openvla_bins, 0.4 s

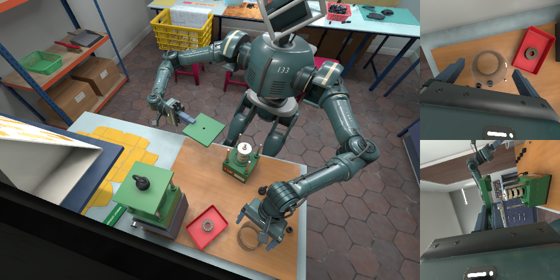R -70 -68 751, 81 47 -34, 0 58 81, 9. L 143 303 617, -21 76 62, -74 -53 41, 106. Base. Camera 816, -1 -59 -81

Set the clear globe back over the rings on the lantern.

128 128 128 128 128 128 0 128 144 151 128 128 128 246 128 128 128
